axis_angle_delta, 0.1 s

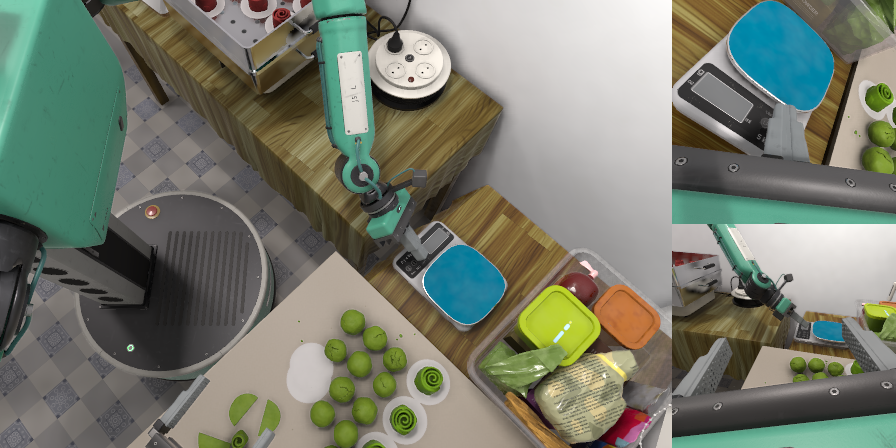R 360 -364 246, 57 82 -7, 81 -54 22, 110. L 658 -81 47, 60 -54 -59, -40 -84 36, 0. Camera 499 -356 906, 0 36 -93, 100 1 0

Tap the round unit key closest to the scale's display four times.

right position: -0.3 0.1 0.1; rotation: -0.29 -0.76 -0.58 0.1
left position: -1.3 1.1 4.4; rotation: 0.57 0.79 -0.22 0.2; gripper: 0.0
